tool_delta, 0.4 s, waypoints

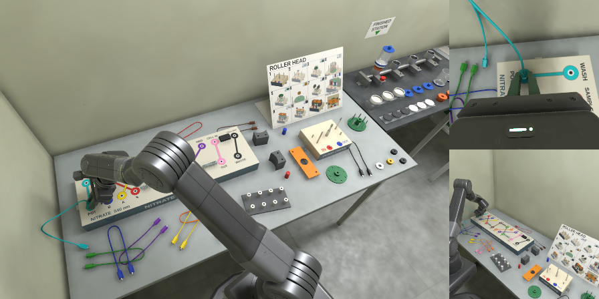R -427 935 447, -53 81 -24, -42 0 91, 14. Base. Camera 1009, 4 80 60, 100 -5 0

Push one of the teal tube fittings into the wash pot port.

R500500499500500500510 B500500500
